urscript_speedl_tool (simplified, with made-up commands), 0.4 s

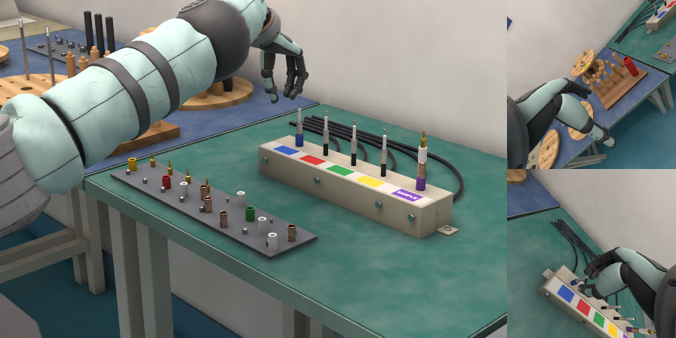R 38 401 1296, 1 100 0, 77 0 64, 19, tips 13 24 105, 20 55 105, 6 55 105. L -519 254 1428, 0 100 0, -75 0 -66, 81, tips 13 10 103, 18 -89 104, 3 -90 105. Base. Camera 544, -1 38 93, 100 2 0

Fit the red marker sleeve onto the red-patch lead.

right: speedl(in_tool([0.080, -0.205, 0.034, 0.00, 0.02, 0.26]), a=5)
right: rq_move(196)
right: set_thumb([0.000, 0.000, 0.000])
right: set_index([0.000, 0.000, 0.000])
right: set_middle([0.000, 0.000, 0.000])
left: speedl(in_tool([0.000, 0.001, 0.000, 0.00, 0.00, 0.00]), a=5)
left: rq_move(0)
left: set_thumb([0.000, 0.000, 0.000])
left: set_index([0.000, 0.000, 0.000])
left: set_middle([0.000, 0.000, 0.000])
set_base([0.000, 0.000, 0.000])
